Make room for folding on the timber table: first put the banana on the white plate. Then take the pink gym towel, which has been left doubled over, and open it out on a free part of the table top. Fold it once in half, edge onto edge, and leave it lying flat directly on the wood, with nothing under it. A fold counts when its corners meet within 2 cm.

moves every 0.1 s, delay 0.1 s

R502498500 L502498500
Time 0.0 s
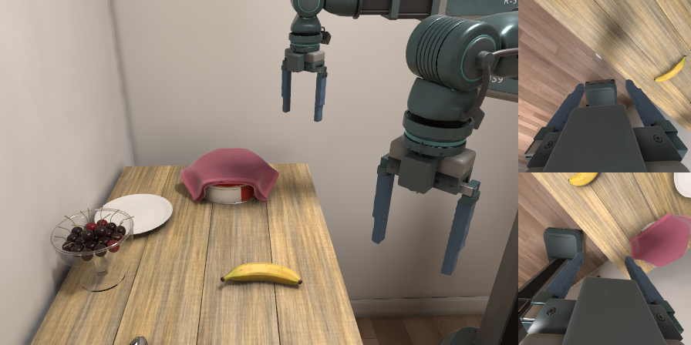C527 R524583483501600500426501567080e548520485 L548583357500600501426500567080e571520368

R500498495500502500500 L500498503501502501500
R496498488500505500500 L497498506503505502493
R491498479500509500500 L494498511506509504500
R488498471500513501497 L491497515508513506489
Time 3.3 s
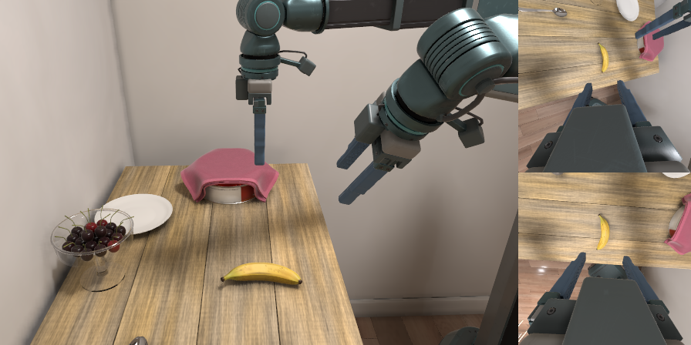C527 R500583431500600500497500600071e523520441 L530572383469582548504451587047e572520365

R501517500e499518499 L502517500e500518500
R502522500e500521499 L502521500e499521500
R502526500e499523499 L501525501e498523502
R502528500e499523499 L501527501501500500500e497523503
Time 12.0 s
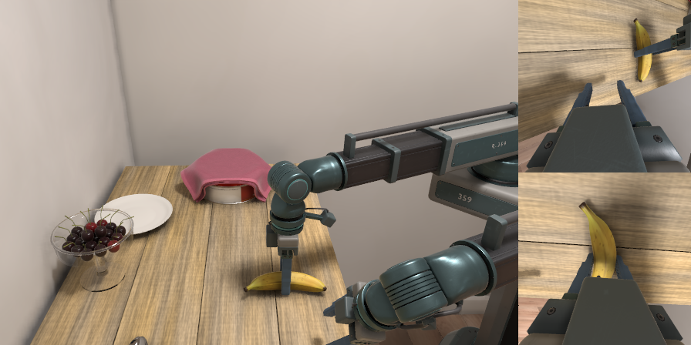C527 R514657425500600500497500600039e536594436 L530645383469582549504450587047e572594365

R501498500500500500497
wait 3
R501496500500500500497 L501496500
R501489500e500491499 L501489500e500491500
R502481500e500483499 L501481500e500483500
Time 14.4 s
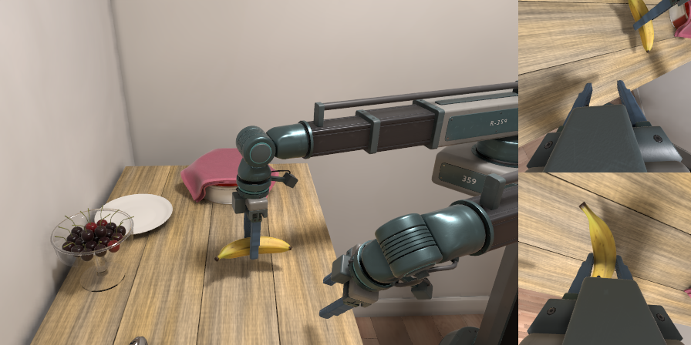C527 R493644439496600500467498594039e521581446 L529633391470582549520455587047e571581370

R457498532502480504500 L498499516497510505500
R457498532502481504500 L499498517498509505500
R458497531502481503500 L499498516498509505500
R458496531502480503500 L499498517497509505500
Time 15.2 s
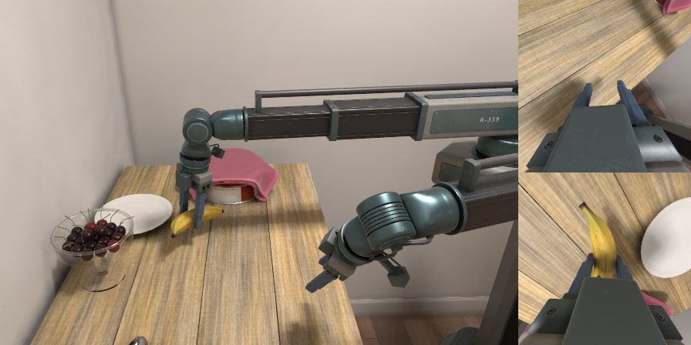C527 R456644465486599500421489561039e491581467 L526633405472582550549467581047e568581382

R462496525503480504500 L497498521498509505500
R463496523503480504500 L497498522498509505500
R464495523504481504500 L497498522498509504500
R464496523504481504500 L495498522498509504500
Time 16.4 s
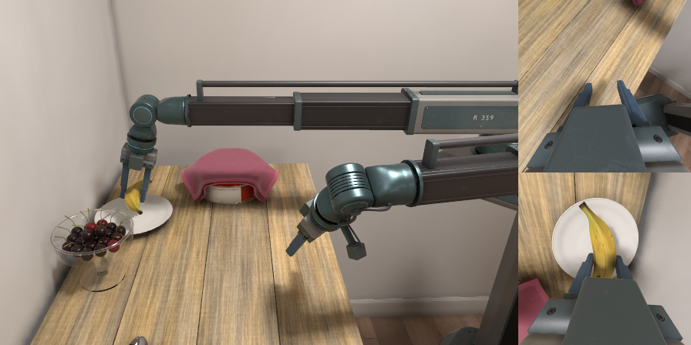C527 R417642488474597500403474496039e458581489 L521633428476582552576482563047e560581401

hold
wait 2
R501501500e499504500 L502502500e499504500
R501509500e499512500 L502510500e499512500
R501517500e498519501 L501518500e499519501
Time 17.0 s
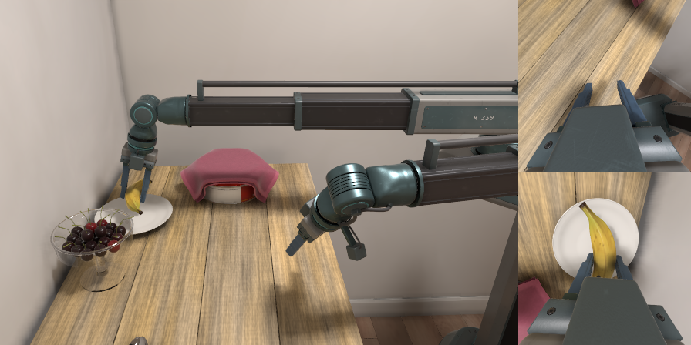C527 R417643488474597500403474496039e458582489 L521633428476582552576482562047e560582401

R501522500e498522501 L501523500e498522502
R501522500e498523501 L501523500e498523502
R502518500e500522500 L502519500e499522500
R502510500e500514500 L502511500e500514499
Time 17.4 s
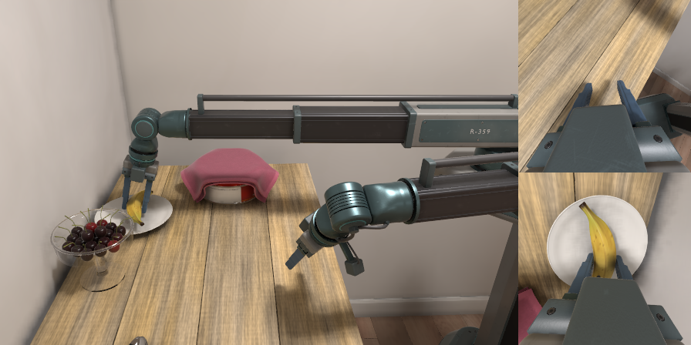C527 R417652488475597500403475496039e458591489 L521643428476582552576482562047e560591401

Re500505500 Le499505500
R500497500 L500499500
hold
R501497500
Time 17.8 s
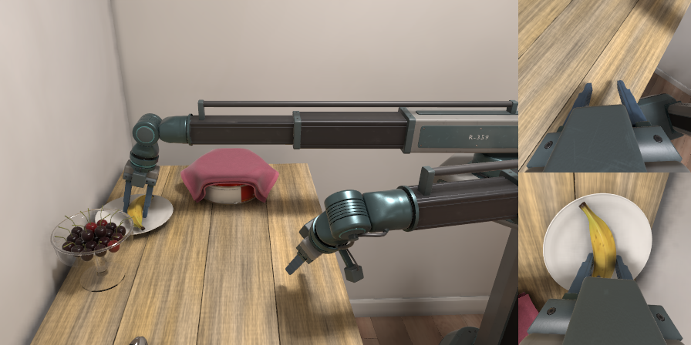C527 R417654488474597500403474496039e458593489 L521645428476582552576482562047e560593401

hold
hold
R501498500500500500521
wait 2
R501497500500500501500
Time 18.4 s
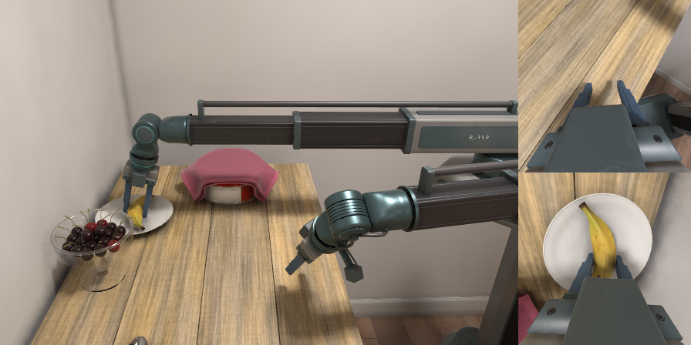C527 R417654488475597500403475496039e457593489 L521645428476582552576482562047e560593401

hold
hold
hold
hold
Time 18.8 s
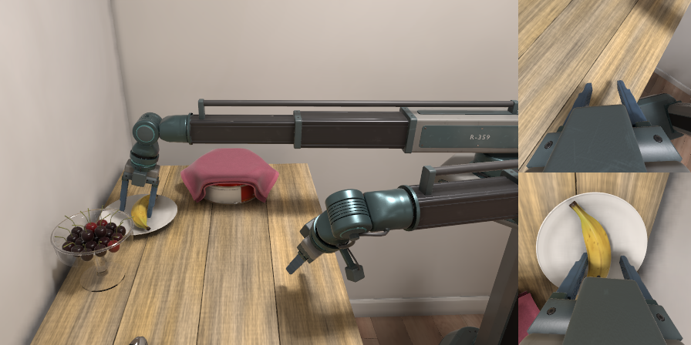C527 R417654488475597500403475496059e457593489 L521644428476582552576482562047e560593401

hold
R499496500e503497500 L500496500e500497500
R499488500e504489500 L500489500e500489500
R500478500e505482500 L500480500e500482500
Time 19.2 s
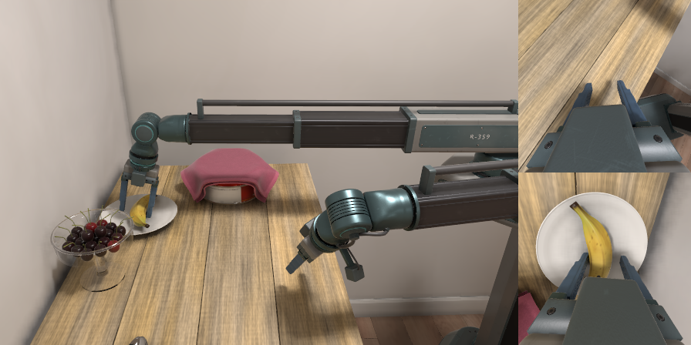C527 R417654488476597500403476496060e457593489 L521644428476582552576482562047e560593401

R502469500e505477500 L502471500e501477498
R502465500e506476500 L503467500e502476497
R501467500e504477500 L502468500e501477497
R501468500e501477500 L501471500e500477499
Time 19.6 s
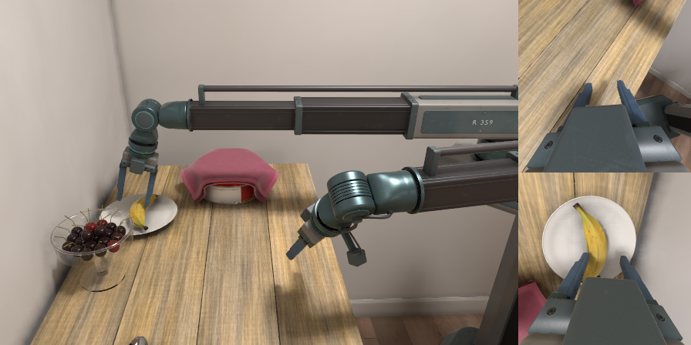C527 R417644488473596500404473496060e458584489 L521634428476581554576482562047e561584400

R501469500e500477500 L501472500e499477501
R501472500e498477500 L501475501e498477502
R501480500e496482500 L501482501e498482504
hold
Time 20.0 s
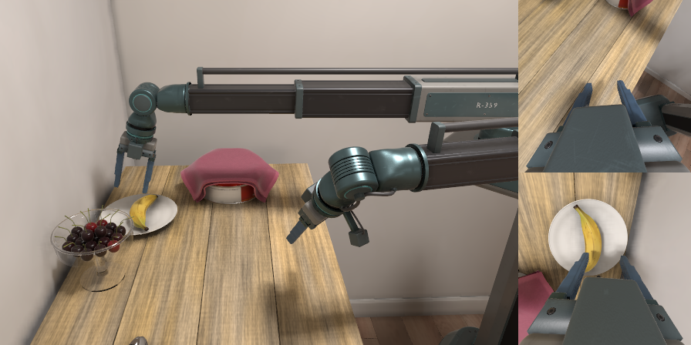C527 R417634488473596500404473496060e459574489 L521624428476581553576482562047e561574401

hold
R502498500
hold
hold
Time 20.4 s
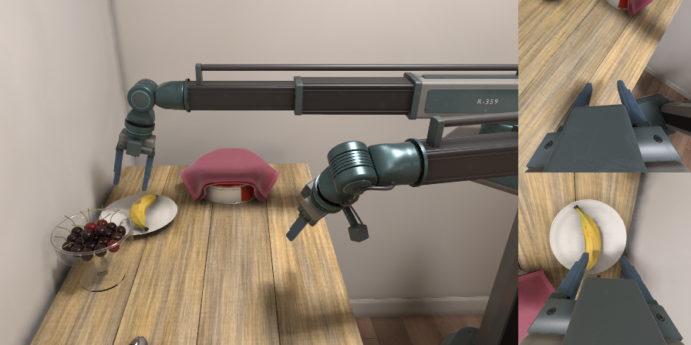C527 R417633488474597500404474496060e458572489 L521624428476582552576482562047e560572401

R509497507498500499500 L498498511499501501500
R518498514496499498497 L493498524499502501500
R529498524493499497500 L488498540499503502500
R537498528491499496500 L485498549499504502500
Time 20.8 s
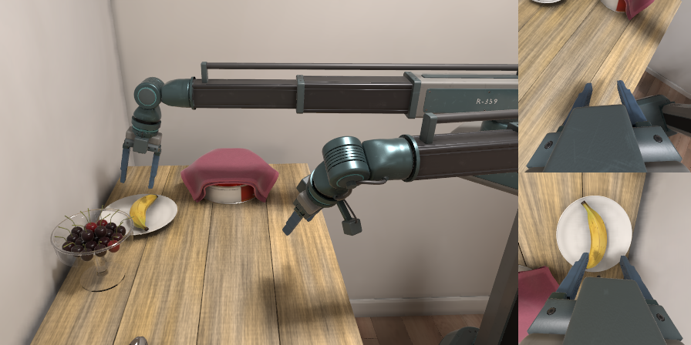C527 R421633492476597496403476496060e460572493 L518624435477582552577483561047e559572405

R541497532491499495500 L483498554498505503500
R541496531491499495500 L482498554498505503500
R540496531490499495500 L482498555499505503500
R541495532490499496497 L483498555499505503500
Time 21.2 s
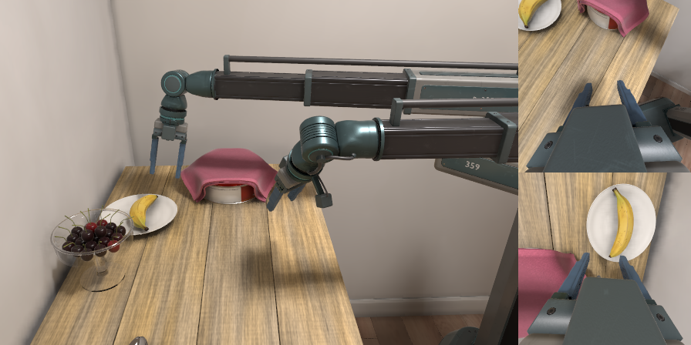C527 R438633505483597482402482498057e472572511 L510624457477583552582488556047e551572424

R542494533490498496500 L483498554499505503500
R544492533490498495500 L483497554499505503500
R545491534490499495500 L483498553499505503500
R545490535490499495497 L484498551498505503500
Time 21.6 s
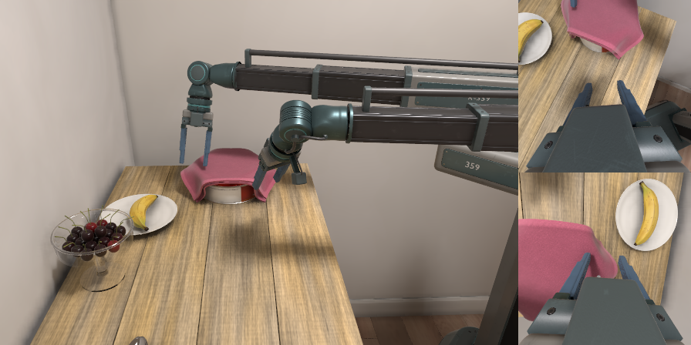C527 R455631519490594468401488498054e484572531 L502624480478582552586492550047e542572444

R546489535490498495500 L484498549499505503500
R545488535490498495500 L485498548499505503500
R545487535489499495500 L485498548499505503500
R544487534490499495497 L486498547499505503500
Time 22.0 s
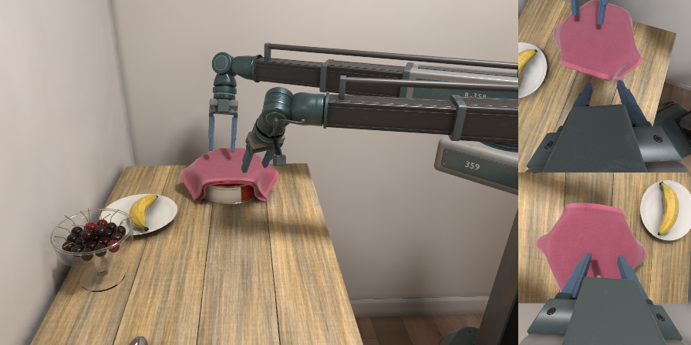C527 R473628535497589454400495497051e497572552 L494624501479583551590497543047e534572463

R537489528492499496500 L488498539499504503500
R526491520494499497500 L492498527500503502500
R514493510497499498500 L496497513
hold
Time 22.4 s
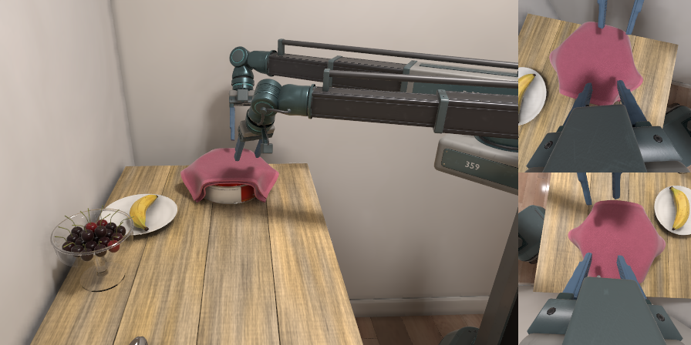C527 R487624545502583444400499496048e507572568 L489624516479583552592500538047e528572477

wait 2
L501498500
hold
R501500500 L501500500
R501506500e499509502 L501507500e499509501
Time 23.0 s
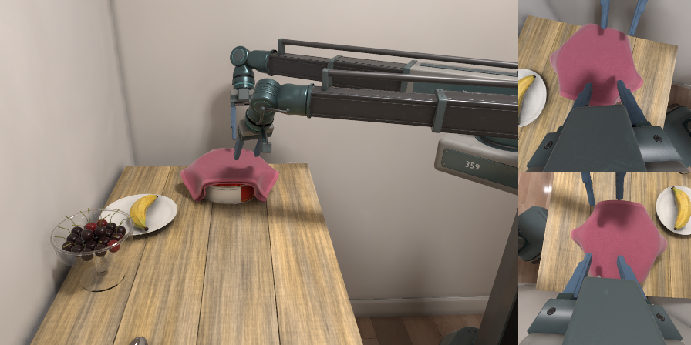C527 R487624546502583444400500496048e508572569 L489624516479583552592500538047e527572478

R501515500e499517501 L501516500e499517502
R501521500e499522500 L501522500e499522502
R501522500e499523500 L501523499e499523502
R501519499e499522501 L501520499e499522501
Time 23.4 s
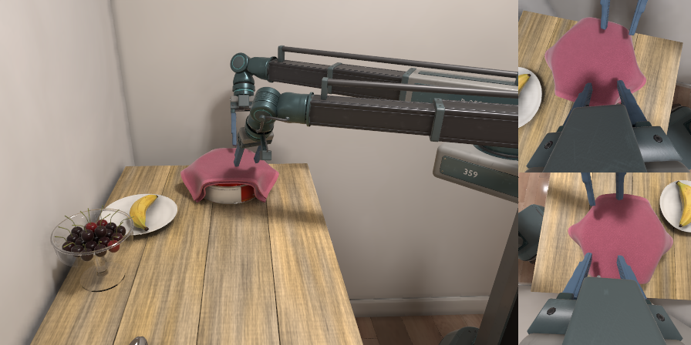C527 R487631546502583444400500496048e508578569 L489630516479583552592500538047e527578478

R501512499e499516501 L501513499e499516501
hold
hold
L499502500
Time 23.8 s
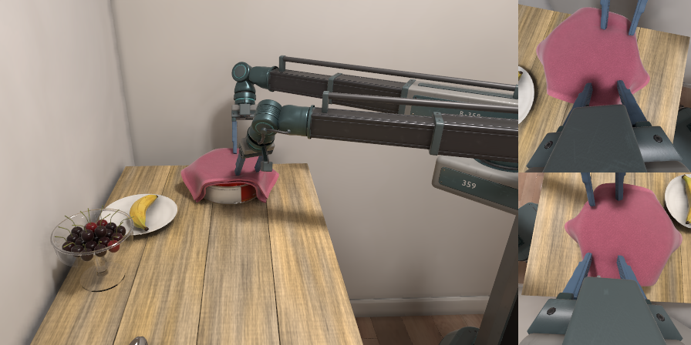C527 R487636546501582443400499496048e508585569 L490636516478582552592500538048e527585478

hold
R500502500
hold
R500502500501500499490 L499502500499500500490
R500502500501500498490 L499502500499500500490
R500502500501500498490 L499502500499500499490
R500502500501500498490
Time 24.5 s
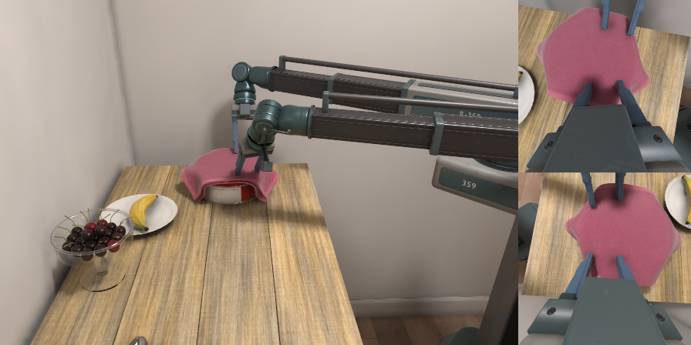C527 R487636546502582443400499496039e508584569 L490636516478582552592500538044e527584478

R499502500501501499490 L498502499499500500490
R499502500501501499490 L499502499499500500490
R499502500501500499490 L499502499499500500490
R499502500501500499490
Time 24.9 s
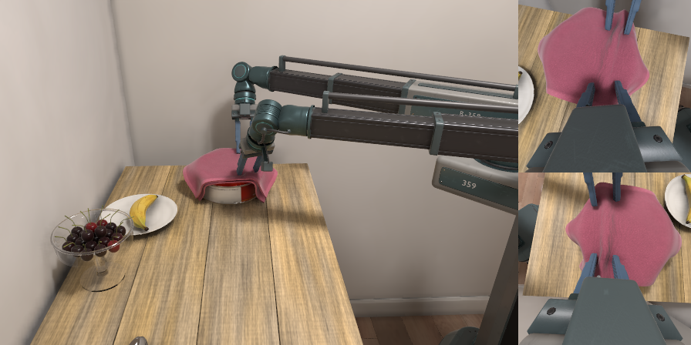C527 R488636546502582443400500496022e508584570 L490636516478582552592500539038e527584478

R499502500501500500490
R500502500501500500490 L499502499499501500490
R500502501502500500494 L499502499499501500490
R499502501502500500494 L499502499499500499490
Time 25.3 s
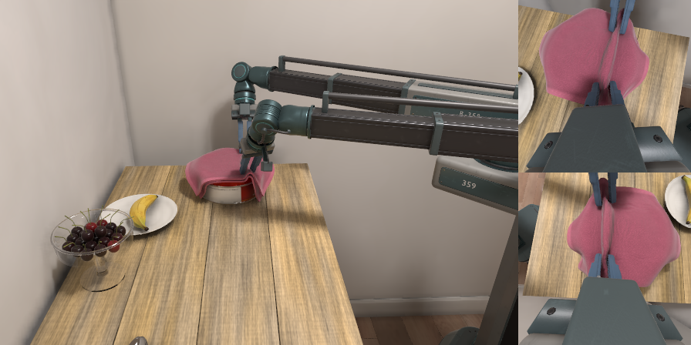C527 R488636546502582443400500496008e507585570 L490636516478582553593500538019e527585478

L499502499499500499490
L499502498498500500494
L499502498498500500495
hold
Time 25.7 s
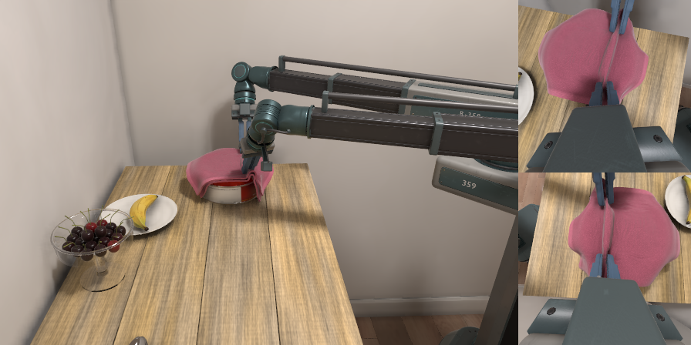C527 R488636546502582443400500496008e507584570 L490636516478582553592500538008e527584478

hold
hold
hold
hold
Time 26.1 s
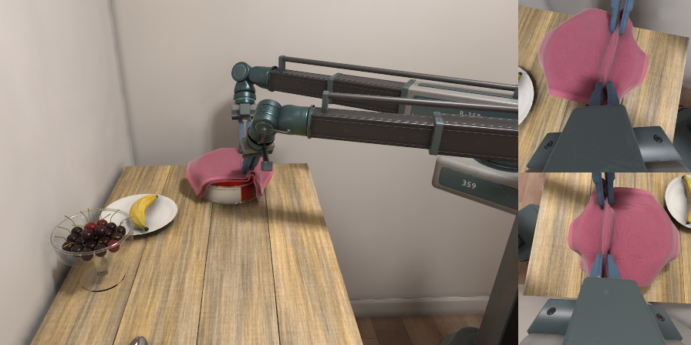C527 R488636546502582443400500496008e507584570 L490636516478582553592500538008e527584478

hold
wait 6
R499502500501501503500 L498501498499500502500
R499502500501503508500 L498500497499500504500
R499500500501504513500 L499497497500499506500
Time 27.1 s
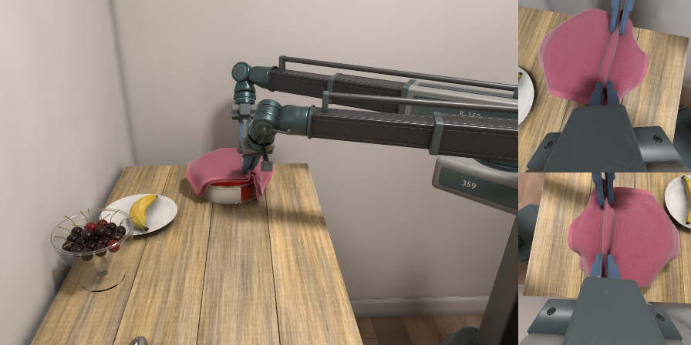C527 R488636546501582443400498496008e508585570 L490636516478582553592501538008e528585478

R499497500501505516500 L499495497500499508500
R498494499502506518500 L499494496499499510500
R499491498502507519500 L500492495498499512500
R500489497503506519500 L501490495497498514500
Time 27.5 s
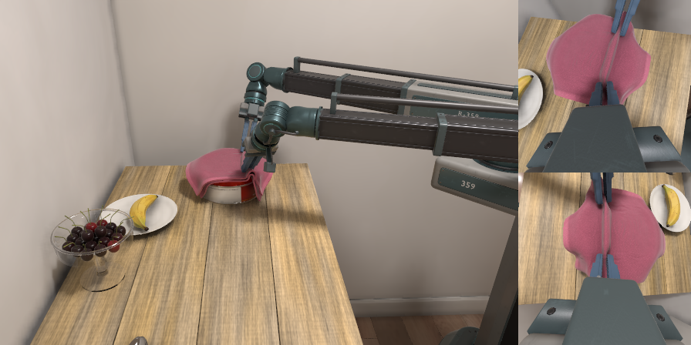C527 R487635545480580443403478503008e521585568 L489635516469579553592510539008e533585478

R500487497504506519500 L501489494495498516500
R500486496505506518500 L500487494493498518500
R500485496505507517500 L500486494492497518500
R500484495505507517500 L500484492492497518500
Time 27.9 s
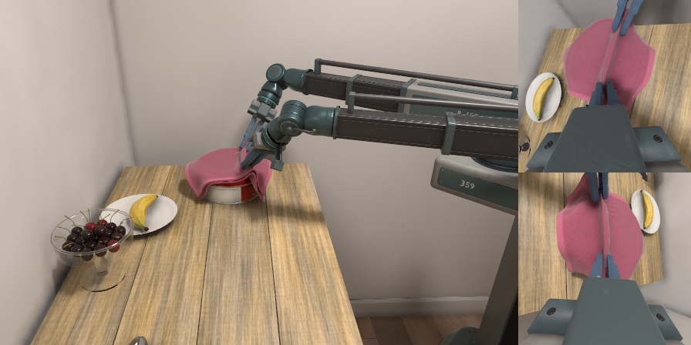C527 R487631544456574449412453509008e536585562 L489631514451574547586532539008e544585479

R500482492505506517500 L500483490491497518500
R499482485506506516500 L500482484490497517500
R499481478506506515500 L500482476489497517500
R500480470507506515500 L500481468489497516500
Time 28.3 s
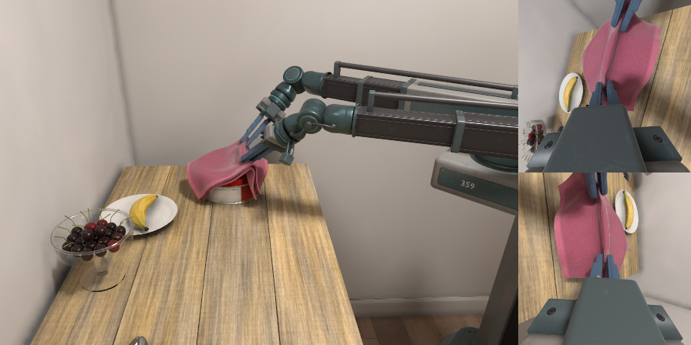C527 R486625540436564459426434512007e548585553 L488625511432565535574557537007e555585481

R500480465507506514500 L500480463488497516500
R500479461507507514500 L500479459487496515500
R500478458507507514500 L501479456487496514500
R501479454506505512500 L501481451489497512500
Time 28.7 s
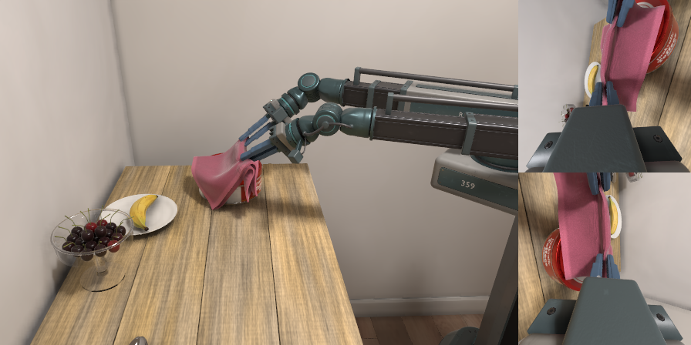C527 R486618526421553470442420511007e558585533 L488618496418553522558577528007e564585476

R502483449505504510500 L501483447492497510500
R502488446503503506500 L502489444495498506500
R503494445 L503495442
R505501446500500499500 L506503443499499498500
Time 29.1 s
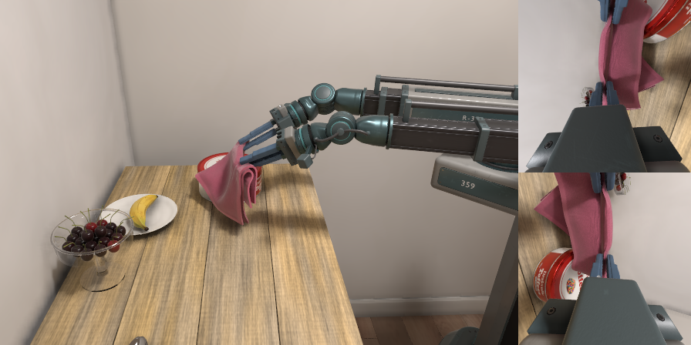C527 R487613505413544479453412509007e565585512 L489612476411544514546587520007e569585463

R510509450501499495500 L510510448499500494500
R516520466501499489500 L517521464499501488500
R522528484501499484500 L522529481499501484500
R524532496501499481500 L524531493499501481500
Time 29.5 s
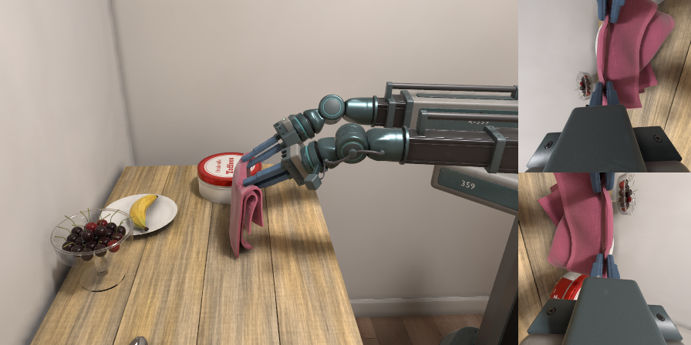C527 R491617485417551479446416508007e568585497 L493617456416551515553582519007e571585446

R525532500501498480500 L525531497500501480500
R525530501502498480500 L525530498500501480500
R525528502502498480500 L525528499500501480500
R524526502502498480500 L524526499500502480500
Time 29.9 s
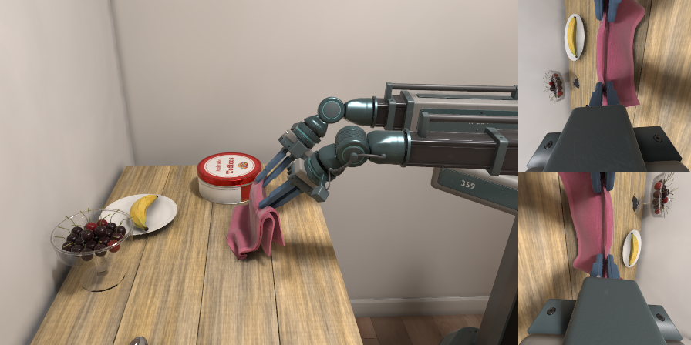C527 R501630484434571478426433505007e567585496 L503630455432572516574565517007e570585443

R522524502501498480500 L523523500500502480500
R521521502501499480500 L521521500500502480500
R521518502502499479500 L521518500499502479500
R521515501502498479500 L520515499500502479500
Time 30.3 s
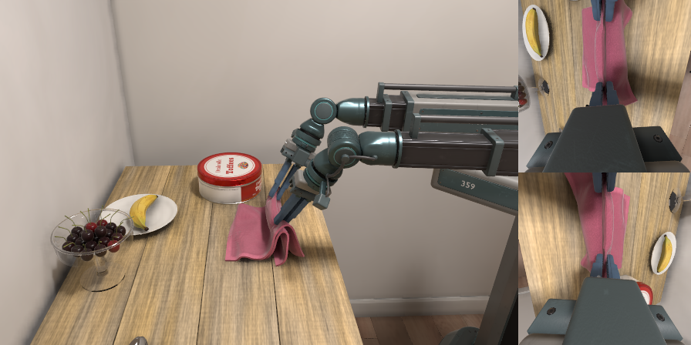C527 R510639485456587477411455501007e562585497 L512640455455587519589543515007e565585443

R520512501501498479500 L520512499500502480500
R521510502501498480500 L521509500500502480500
R520506502502498480500 L520506500500502480500
R517503502502498483500 L517503500500501483500
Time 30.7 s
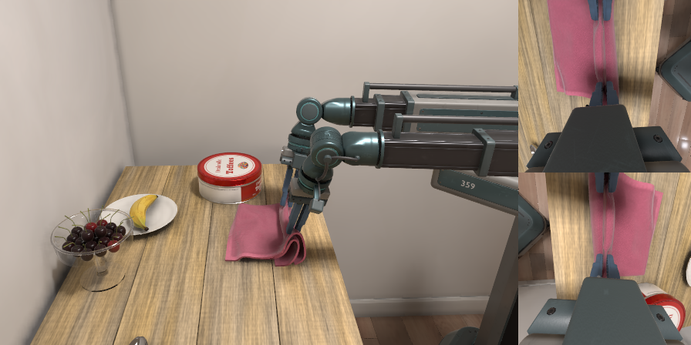C527 R517645485482596478402481498007e553585497 L519645456481596520598517512007e557585442

R512500502501499487500 L513500499500501488500
R508499502 L508499499500501493500
hold
hold
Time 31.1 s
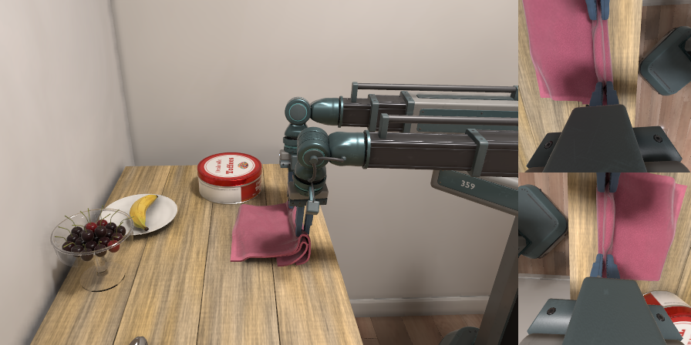C527 R522646485499598478400498496007e547585497 L524646456498598521599500511007e551585442

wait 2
R502500501 L502500499
R502504501e497505500 L502504499e499505501
R501508501e497509500 L501508499e499509501
R501508501e496509500 L501508499e498509501
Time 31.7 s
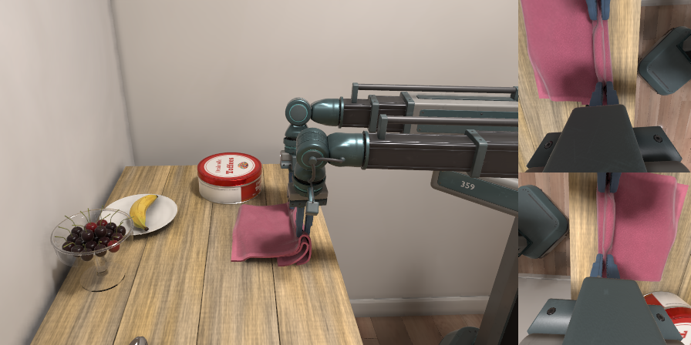C527 R523647485500598478400499496007e548586497 L525647456499598521599499511007e551586442

L501503499
R502499501501500499500
hold
hold
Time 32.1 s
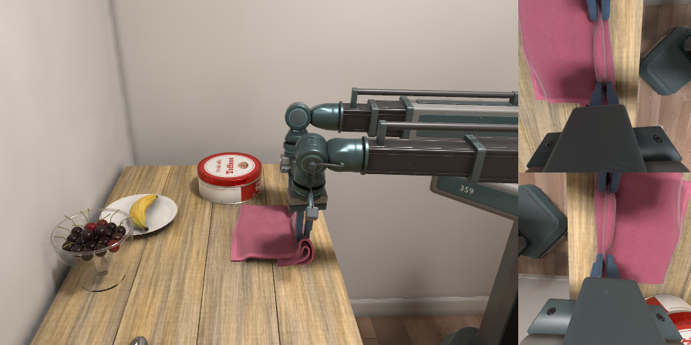C527 R523649485500598479400499496007e548588497 L525649456499598521599499511007e551588442

hold
R501498502501500499533 L501498499499500500533
hold
hold
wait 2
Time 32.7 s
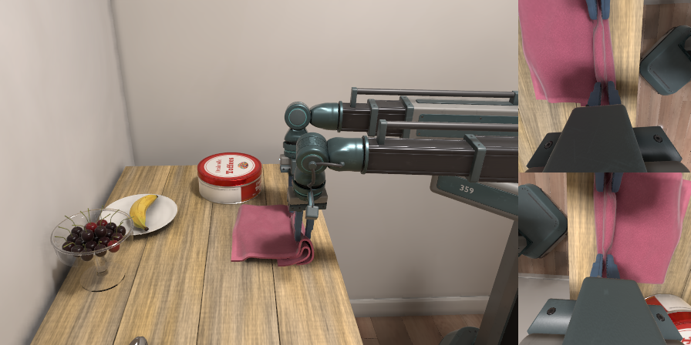C527 R523649485500598479400499496007e547588497 L525649455499598521599499511019e551588442

hold
hold
hold
hold
hold
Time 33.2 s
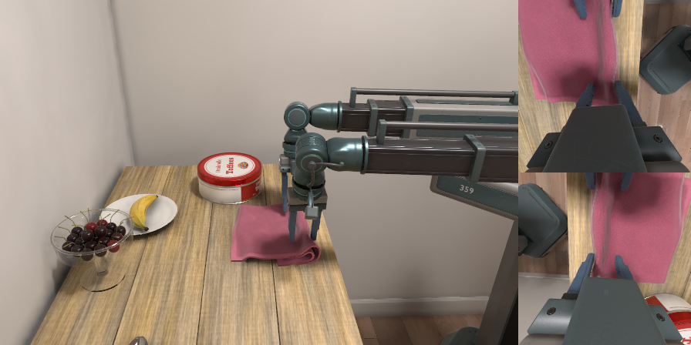C527 R523649486501598479400500496040e547588497 L525649455499598520599499511040e550588442

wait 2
R501495499 L501495501
R501488499e499490501 L501489500e499490500
R501482500e500484501 L501482500e499484500
R501482501e500484501 L501482500e499484500
R501487500e500490501 L501488500e499490500
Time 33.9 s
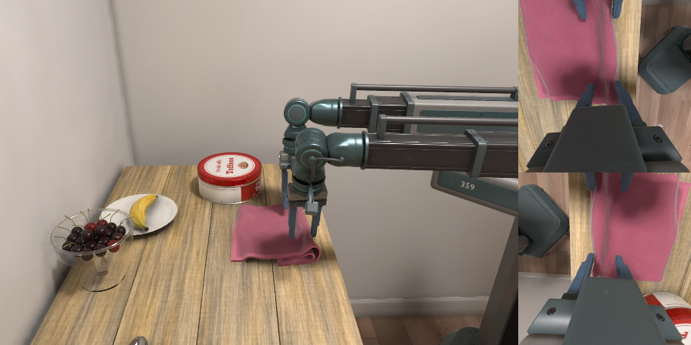C527 R523646485501598479400500496040e547584497 L524646456499598520599499511040e550584442

hold
hold
L501499499
R498499497500504499500 L499498495500497500500
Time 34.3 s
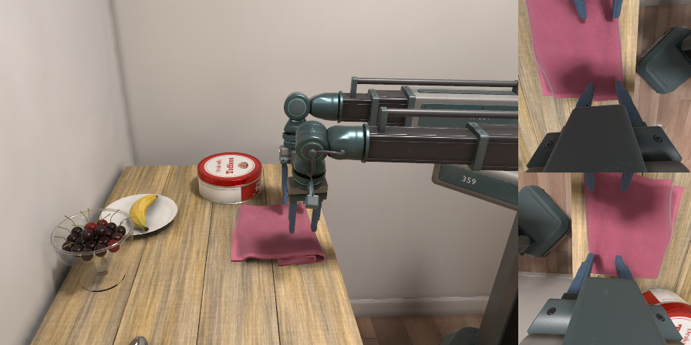C527 R522643485501598479400500496040e547581497 L524643456499598520599499511040e550581442

R494499493501508499500 L497498490500494501500
R490499488502513498500 L493499484500490501500
R487499484502517497500 L491498480500488502500
R485499483502519497500 L490498477500487502500
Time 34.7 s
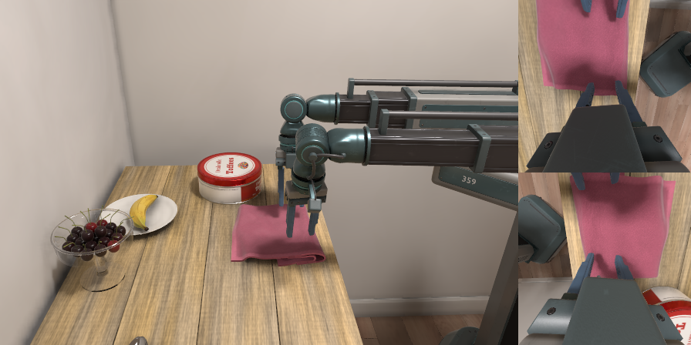C527 R519643482501598481401503510040e544582494 L522643451496598520598500521040e550582439

R484499483503519497500 L490498477500487502500
R485499483503519497500 L490498477500487502500
R485499483502519497500 L490498478500487502500
R485499484502519498500 L490498478500487502500
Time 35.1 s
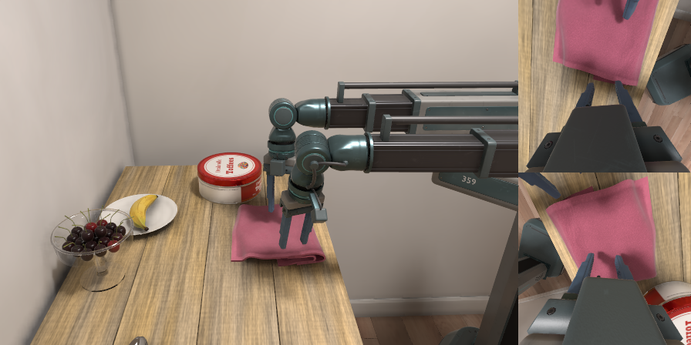C527 R512644474501599485408506538040e537582486 L517643441490598519592502539040e549582431

R485499483503519498500 L490497477500486502500
R485499483503519498500 L490497477501486503500
R485499483502519498500 L491497477501487503500
R485499484502519498500 L491497478501487503500
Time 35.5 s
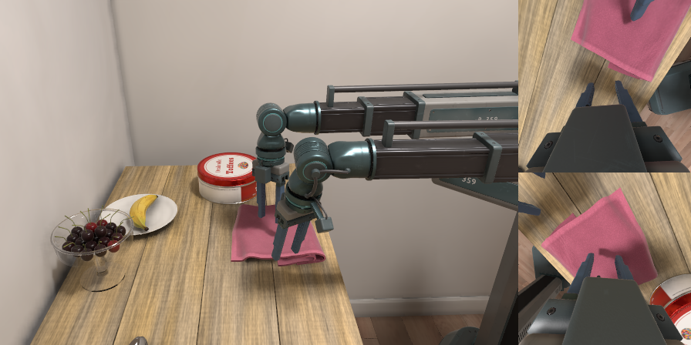C527 R505644467500599489422507562040e531581478 L513643431483597517582504557040e549581424

R485498483502519498500 L490497478501487502500
R485498483502519499500 L490496477501487502500
R486498484503519499500 L490496477502487503500
R486498484503519499500 L491496478502487503500
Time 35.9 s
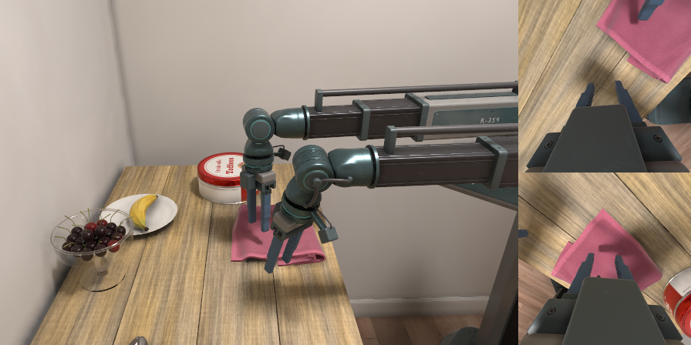C527 R499644460500600493442506581040e524581470 L508642421477596515569506572040e548581417

R485498483502520499500 L490496478502487503500
R485498483502520500500 L490496478503487503500
R485498484502519500500 L490495478503487503500
R485498483502519500500 L490495477503487503500
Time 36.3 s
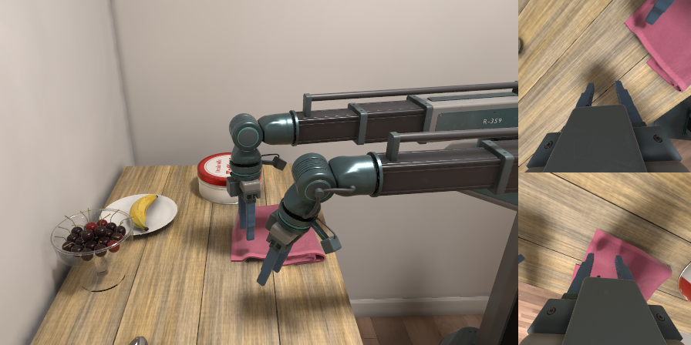C527 R492644453500600497468503595040e517581462 L504641412471595513554505584040e547581409

R486498484502518500500 L491495478503488503500
R489498487502515500500 L493496482502490502500
R492498490502511500500 L495496487502493502500
R496498495501506500500 L498497494
